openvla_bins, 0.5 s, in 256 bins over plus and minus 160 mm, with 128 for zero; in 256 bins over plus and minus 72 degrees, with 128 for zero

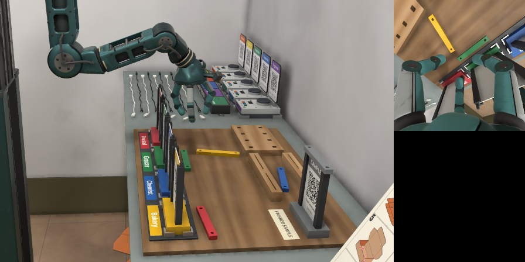R -11 -54 1453, 6 92 39, -89 22 -39, 61, tips 0 -40 152, 33 19 152, -33 19 152. Base. Camera 633, 5 -93 -36

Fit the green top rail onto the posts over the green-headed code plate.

138 198 138 131 151 131 219 128 106 128 147 139 128 108 139 128 128 128 128
